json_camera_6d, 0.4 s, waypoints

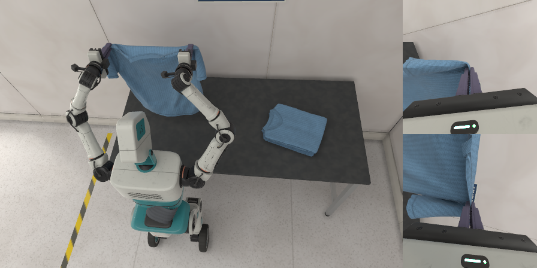R -48 -393 1401, 13 -72 68, -7 -69 -72, 3. L -436 -413 1455, 13 -72 68, -6 -69 -72, 4. Base. Camera 2553, -9 -51 -86
{"right": {"position": [-0.048, -0.393, 1.401], "rotation": [-0.989, -0.047, 0.138, -0.068, -0.690, -0.720], "gripper": 0.003}, "left": {"position": [-0.436, -0.413, 1.455], "rotation": [-0.989, -0.054, 0.136, -0.062, -0.688, -0.723], "gripper": 0.004}, "base": [0.000, 0.000, 0.000]}

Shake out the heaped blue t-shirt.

{"right": {"position": [-0.039, -0.445, 1.444], "rotation": [-0.989, -0.045, 0.141, -0.079, -0.646, -0.759], "gripper": 0.006}, "left": {"position": [-0.428, -0.465, 1.499], "rotation": [-0.989, -0.052, 0.141, -0.075, -0.644, -0.761], "gripper": 0.005}, "base": [0.000, 0.000, 0.000]}
